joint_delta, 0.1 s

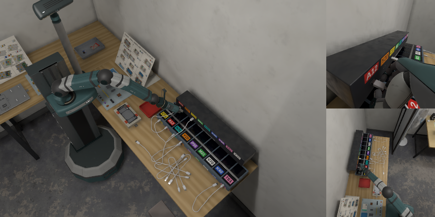R joints -48 64 70 -4 51, 550 605 116, -10 59 -80, 98 17 0, 13, tips 17 27 106, 17 67 108, 6 43 74. Torso joints 711. Base. Camera 1367 -139 1703, -46 34 -82, 63 78 -3

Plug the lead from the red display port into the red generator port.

R505493521486500499t500500500i500500500m500500501 B500500500
